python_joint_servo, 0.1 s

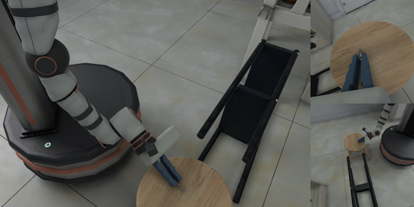R joints -12 12 38 -102 -39 -26, 285 -399 275, 49 -72 -50, -83 -56 0, 9. Torso joints 439. Camera 183 -688 912, 13 67 -73, 98 -20 -1
arm.servo_j([-0.212, 0.209, 0.672, -1.774, -0.687, -0.456])
arm.gripper.move(0.009)
torso.move(0.439)

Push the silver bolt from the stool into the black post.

arm.servo_j([-0.232, 0.207, 0.712, -1.746, -0.687, -0.490])
arm.gripper.move(0.000)
